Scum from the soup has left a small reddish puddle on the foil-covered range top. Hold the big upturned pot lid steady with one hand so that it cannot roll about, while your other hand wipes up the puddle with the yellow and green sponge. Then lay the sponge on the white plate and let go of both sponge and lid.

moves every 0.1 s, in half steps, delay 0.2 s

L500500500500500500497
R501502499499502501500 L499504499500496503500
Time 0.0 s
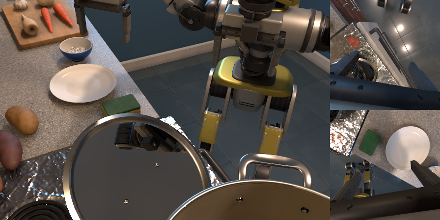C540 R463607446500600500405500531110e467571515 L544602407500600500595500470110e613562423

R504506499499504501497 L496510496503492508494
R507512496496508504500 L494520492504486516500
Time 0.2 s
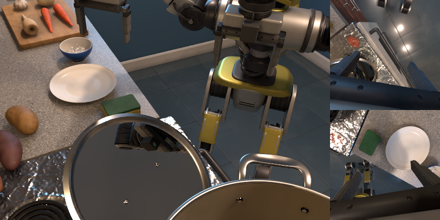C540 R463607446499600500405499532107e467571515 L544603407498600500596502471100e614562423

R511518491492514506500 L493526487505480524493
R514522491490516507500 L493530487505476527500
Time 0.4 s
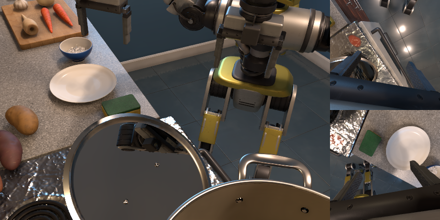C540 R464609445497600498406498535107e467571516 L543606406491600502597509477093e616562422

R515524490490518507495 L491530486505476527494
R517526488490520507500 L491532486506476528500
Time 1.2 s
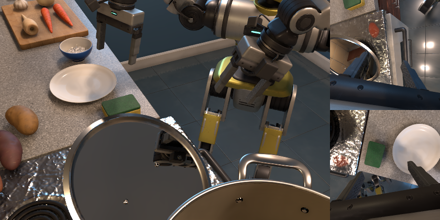C540 R470619441483597486420494559097e467571520 L540618400453588499588546513075e636568415

R514524491489518509496 L494528483505476527493
R514526491489518509500 L491528483505476527500
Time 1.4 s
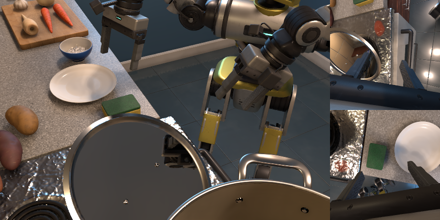C540 R472623439478596483426495567093e468570519 L539622397442582495579557524061e640569414

R515524490489520509497 L491526483505476527494
R515524490492520509500 L494528480505476527500
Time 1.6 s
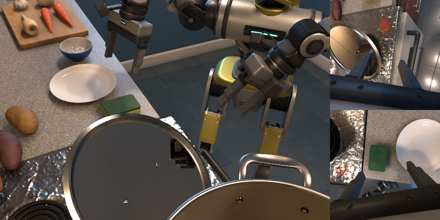C540 R473625439474595481430495571093e469568519 L538625396437577492572562530062e643570414

R517524491492518509500 L494528480506476528493
R515526493489518509500 L494526483506476528500
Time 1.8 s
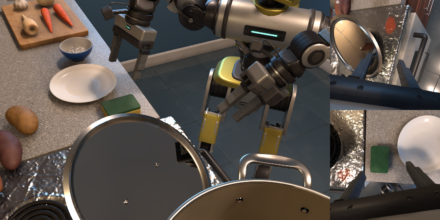C540 R475628437468593480437495578090e471566517 L537629393429569486560570539048e644569414

R514524491489518509496e501492476 L493528487507476527494
R513520493492516506500e493502473 L494520489506480523500e424438557
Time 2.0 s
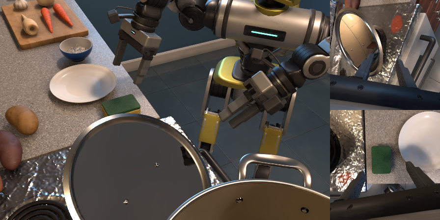C540 R477631436463590478443497582086e473563515 L537632392423561481548575546042e642565417

R507516496493512504500e494504480 L497512486503484517500e466484517
R507510496496508504500e497504486 L501512484502486516500e493510490
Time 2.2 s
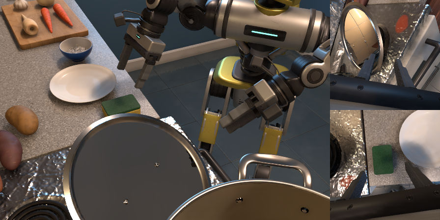C540 R478633436460589478448498585086e472563512 L536634391420556476539577550043e633558424

R507508496496508504500e497502486 L500514489502488513500e496514484
R506510497496508501500e496502484 L497512492502490513497e496514484
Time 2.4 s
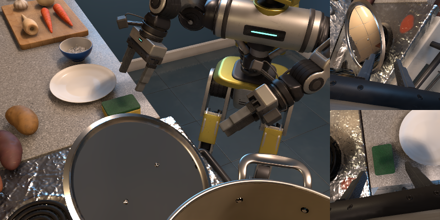C540 R479634435459588477450498586086e472564510 L536635389419552473534579552043e632559423

R506508497496506501500e494504486 L497512492502490513500e496516482
R504506499497504503500e496504487 L500512492503490511500e496514484
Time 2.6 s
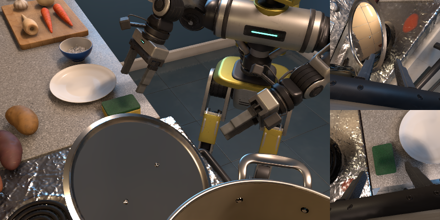C540 R480635435457587477453500588086e472564508 L536636388417547470526580554040e631560421

R501504499 Le499508493
R500502500500502500500
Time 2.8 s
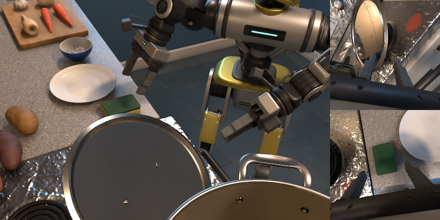C540 R480636435456587477454500589086e471564507 L536638387417545467521580556040e631562419

hold
L500500500
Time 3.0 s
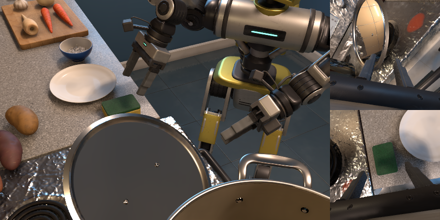C540 R480636435456587477455500589086e471564507 L536638387417545467521580556040e631562419

R496506499 L494504497
R490520496 L482510490500498500500
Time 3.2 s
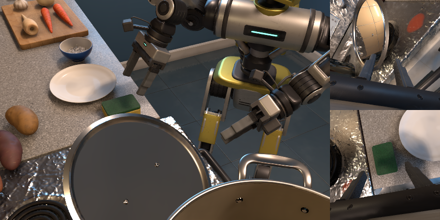C540 R480636435455587477455500589086e471564507 L536638387417545467521580556040e631562419

R482536490 L464518485e466520483
R474552486 L450528479e461536471
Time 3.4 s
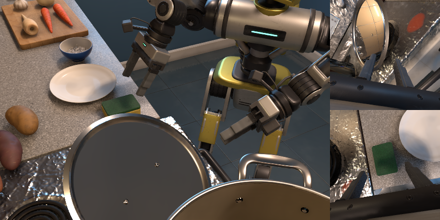C540 R479639434455587477455500589086e471565506 L533639386417545467521580556040e629563419

R470558485 L446532475
R474552486 L449530478
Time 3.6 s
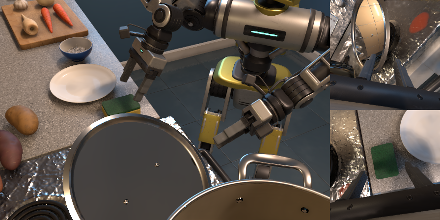C540 R476645432456587478455500589086e469567503 L527642383417545467521580556040e625567416

R479540490 L459522485
R484528493 L472514489
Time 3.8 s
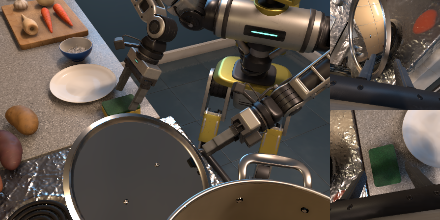C540 R474649431456587478455500589086e468569500 L523645381417545467521580556040e619571413

R491518494500500500460 L483508492501498501474
R496510496500500500460 L490506496
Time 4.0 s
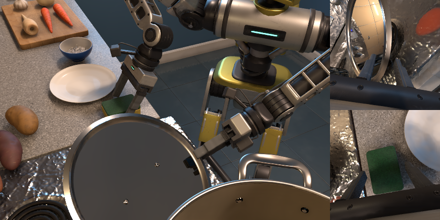C540 R471653430456587478455500589086e467570499 L519647380417545467521580556039e616573412

R499504499500500500460 L497502497499500501500
hold
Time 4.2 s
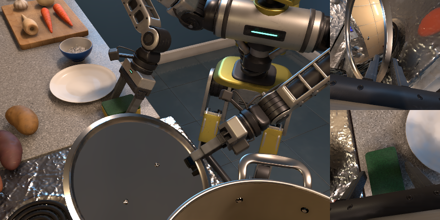C540 R471654430456587478455500589086e466570498 L518647379417544466520580556018e615574412

R500502500500500500460
L497504500501500499495
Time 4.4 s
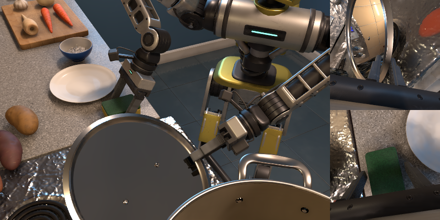C540 R471654430456587478455500589055e466570498 L518647379417544466520581556018e615574412

hold
hold
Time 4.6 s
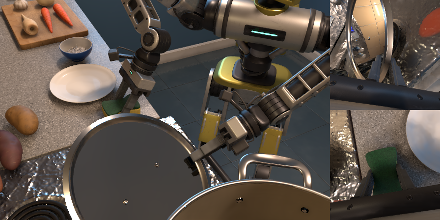C540 R471654430455587477455500589047e466570498 L518647379417544466519581556018e615574412

R499502499500500500497 L500504500
hold
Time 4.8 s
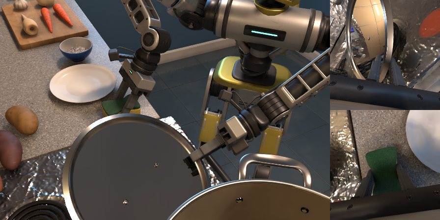C540 R471654430455587477455500589047e466570498 L518647379417544466519581556018e615574412

hold
R500488500
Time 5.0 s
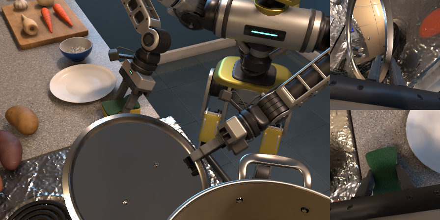C540 R471654430455587477455500589046e467570498 L518647379417544466519581556018e615574412

R503474497500498500500
R508462491500492500500
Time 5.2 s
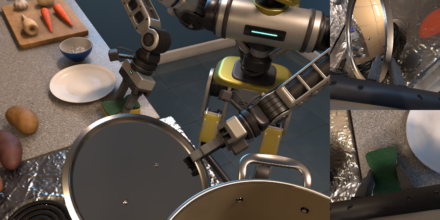C540 R471652430455587477455500589046e467570498 L518647379417544466519581556018e615574412

R514456486500484500500
R524464479500474500500
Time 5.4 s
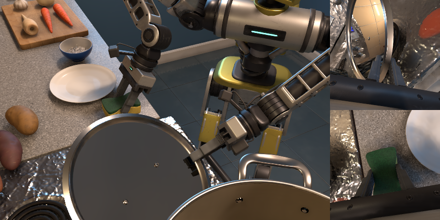C540 R472649429456587476452500588046e467569500 L518647379417544466519581556018e615574412

R531478474500468500500
R535490473500464500500
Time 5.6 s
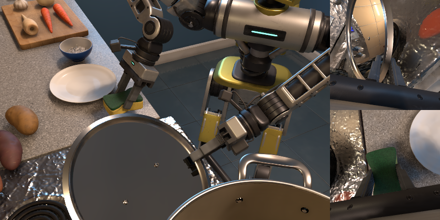C540 R476644426459587471442500581046e468568502 L518647379417544466519581556018e615574412

R538498473500462500500
R539504474500462500500
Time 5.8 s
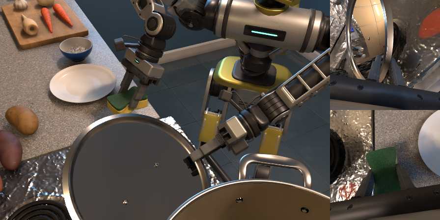C540 R480643423464587466431500572046e468568501 L518647379417544466519581556018e615574412

R541506476500462500500
R541510473500462500500
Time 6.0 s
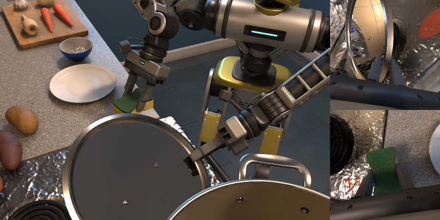C540 R484644421469587461421500562046e468569500 L518647379417544466519581556018e615574412

R541512464500462500500
R538516456500464500500
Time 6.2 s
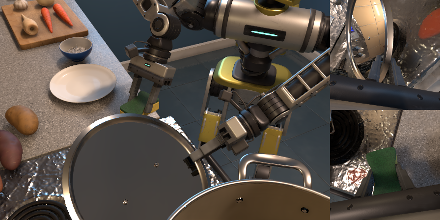C540 R488645418473587458415500552046e468569499 L518647379417544466519581556018e615574412

R536520452499468499500
R528516460499476499500e497514466
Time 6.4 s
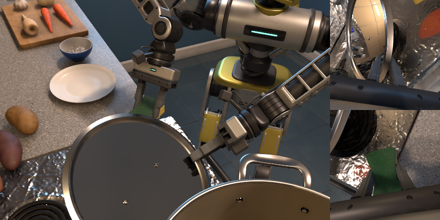C540 R493647412481587454407499537046e468569495 L518647379417544466519581556018e615574412

R517510474499484499500e493518479
R507506487500492500500e493512490
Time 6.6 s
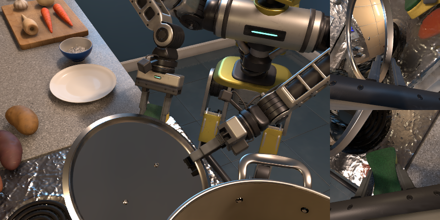C540 R495648409484587453405500531046e468570490 L518647379417544466519581556018e615574412

Re497504497
hold
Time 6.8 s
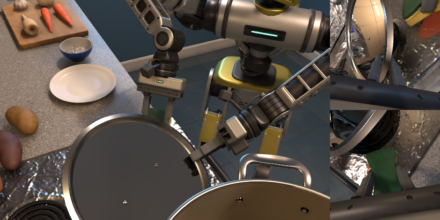C540 R496649408486587452404500528046e467572489 L518647379417544466519581556018e615574412

hold
hold
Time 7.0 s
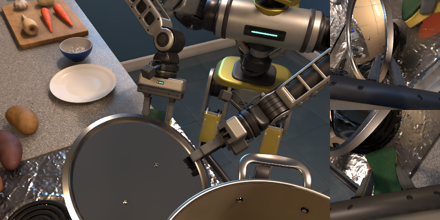C540 R496649408486587452404500528046e467572489 L518647379417544466519581556018e615574412

R500514500
R500528500e490518487
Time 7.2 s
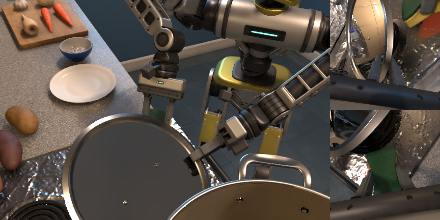C540 R496649408486587452404500528046e467572489 L518647379417544466519581556018e615574412

R504530499e486524486
R510524498e493518485
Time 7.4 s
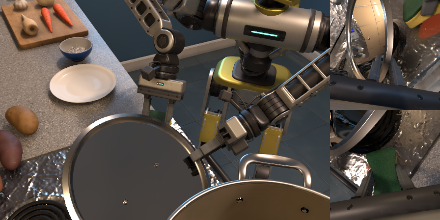C540 R497653408486587452404500528046e467574487 L518647379417544466519581556018e615574412

R528514494e507504473
R545508488e514502460
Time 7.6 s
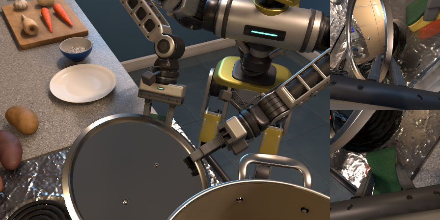C540 R497654407486586452404500528046e466576486 L518647379417544466519581556018e615574412

R554506482e515506453
R549506481e512512453
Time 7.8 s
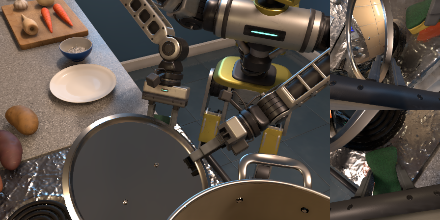C540 R502655406486586452404500528046e467576482 L518647379417544466519581556018e615574412

R532506484e505514469
R510504490e494516489
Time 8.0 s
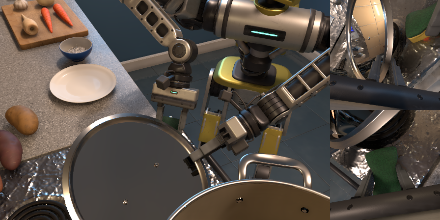C540 R507655404485586452404499528046e469577477 L518647379417544466519581556018e615574412

R482504502
R459504510
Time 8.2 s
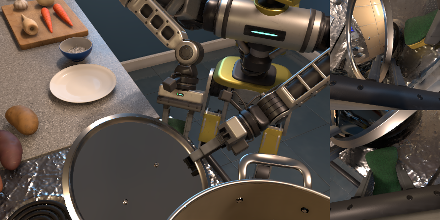C540 R508655403486586452404500528046e469578475 L518647379417544466519581556018e615574412

R446506518
R446506520
